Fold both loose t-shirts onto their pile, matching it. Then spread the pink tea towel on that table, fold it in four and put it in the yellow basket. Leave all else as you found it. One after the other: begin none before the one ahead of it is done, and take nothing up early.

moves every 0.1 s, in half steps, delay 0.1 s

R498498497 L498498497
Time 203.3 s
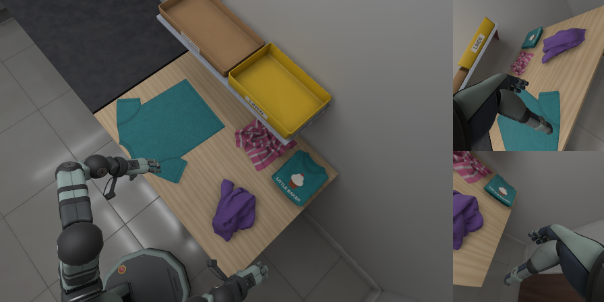C571 R528723220500600500594500534081t513490603i518589604m503590605r489590602e475666150 L438732300501600500406500466081t513510603i518411604m503410605r489410602e427655241

B500502500
B500509500
B500518500
B500527500
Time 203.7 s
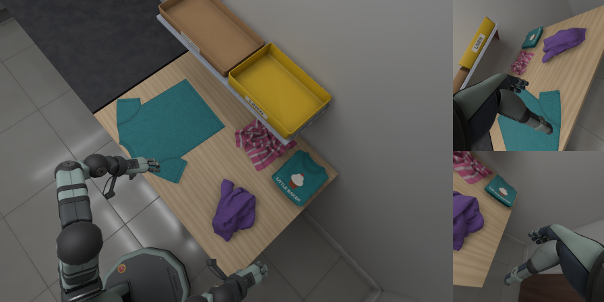C571 R527723222500600500594500534081t513490603i518589604m503590605r489590602e474666154 L437731302500600500406500466081t513510603i518411604m503410605r489410602e426655245

B500535500
B500542501
L498500501 B500548501
B500552500
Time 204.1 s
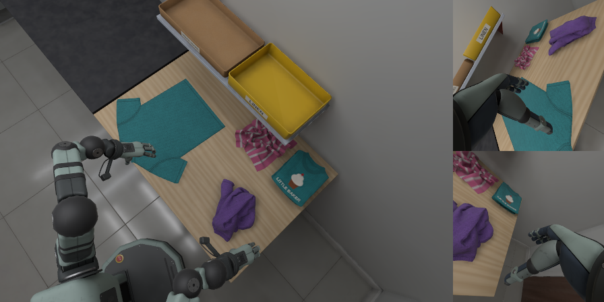C571 R520723242500600499594500534081t513490603i518589604m503590605r489590602e468666171 L430732323500600500406500466081t513510603i518411604m503410605r489410602e420655262

B500556500
B500559500
B500560501
B500560501
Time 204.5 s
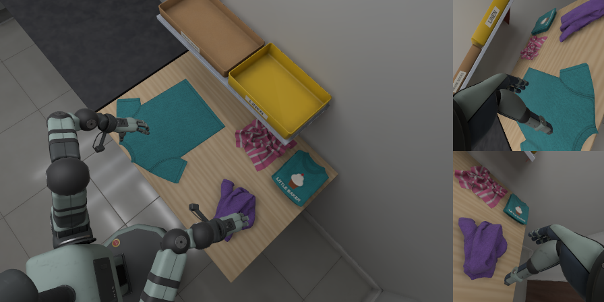C571 R511723267500600499594500535081t513490603i518589604m503590605r489590602e460666194 L421732347500600499406500466081t513510603i518411604m503410605r489410602e412655285

B500559501
B500556500
B500551500
B500546500
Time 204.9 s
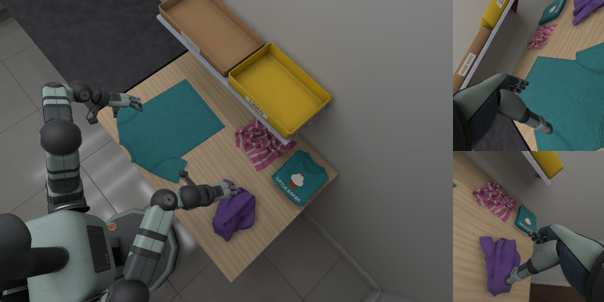C571 R503723289500600499594500535081t513490603i518589604m503590605r489590602e452666217 L413732369500600499406500466081t513510603i518411604m503410605r489410602e403655308

B500539500
B500532500
B500524501
B500515501
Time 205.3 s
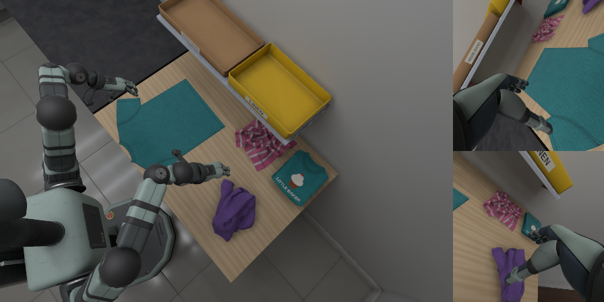C571 R499723301500600499594500535081t513490603i518589604m503590605r489590602e447666231 L408732381501600499406500466081t513510603i518411604m503410605r489410602e398655321

B500506500
hold
hold
hold
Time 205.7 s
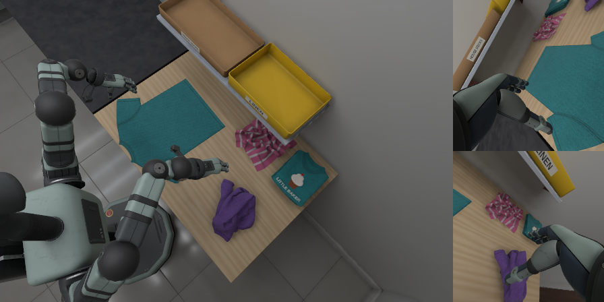C571 R499723301500600500594500535081t513490603i518589604m503590605r489590602e446666232 L408732381500600500406500466081t513510603i518411604m503410605r489410602e398655323

R497500502
hold
hold
hold
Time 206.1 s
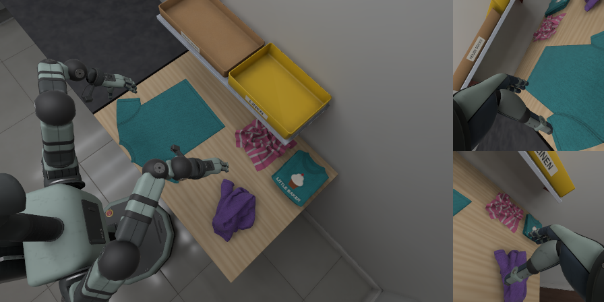C571 R498723302500600499594500535081t513490603i518589604m503590605r489590602e446666233 L408732382500600499406500466081t513510603i518411604m503410605r489410602e398655323

hold
R497500490500494500500m500499500r500499500 L510500487500504500500i500501500m500501500r500501500
R494504482500488500500t500502501i500498501m500498500r500498500 L523502477500506500500t500499501m500502500r500502500
R490508472500480500500t500503501m500499500 L537504463502510499500t500496501i500502501r500502500e509496470
